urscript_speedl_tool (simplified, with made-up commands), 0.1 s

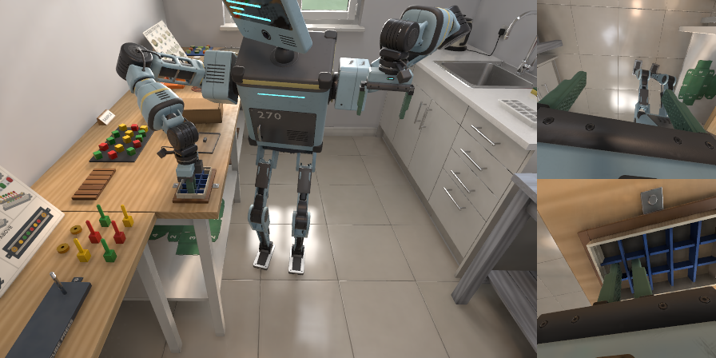R -255 652 805, -1 100 1, 1 -1 100, 16. L 330 376 826, 0 100 0, -98 0 19, 110. Base. Camera 675, 0 60 80, 100 -1 0

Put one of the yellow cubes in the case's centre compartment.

right: speedl(in_tool([0.001, 0.001, -0.012, 0.00, 0.00, 0.00]), a=5)
right: rq_move(217)
left: speedl(in_tool([0.000, 0.000, 0.000, 0.00, 0.00, 0.00]), a=5)
left: rq_move(0)
set_base([0.000, 0.000, 0.00])
